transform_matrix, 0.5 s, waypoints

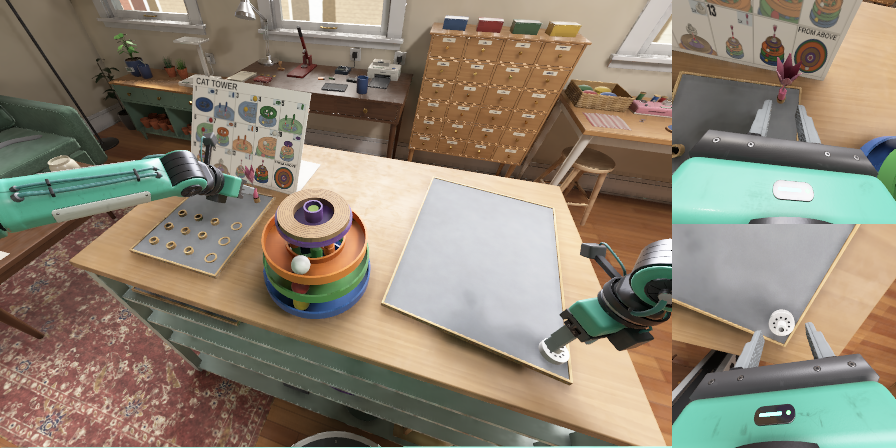R 331 -421 64, 1 1 -100, 18 -98 -1, 62. L 730 253 92, 67 -24 -71, -35 -94 -1, 35. Base. Camera 135 -1 559, 70 0 -71, 0 -100 0
right matrix: 0.984 0.179 0.011 0.331 0.179 -0.984 0.010 -0.421 0.013 -0.008 -1.000 0.064; gripper: 0.062
left matrix: 0.658 -0.348 0.668 0.730 -0.254 -0.937 -0.239 0.253 0.709 -0.013 -0.705 0.092; gripper: 0.035
base: 0.000 0.000 0.000

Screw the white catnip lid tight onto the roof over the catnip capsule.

right matrix: 0.985 0.170 0.011 0.330 0.170 -0.985 0.001 -0.417 0.011 0.000 -1.000 0.023
left matrix: 0.658 -0.348 0.668 0.730 -0.254 -0.937 -0.239 0.253 0.709 -0.012 -0.705 0.092
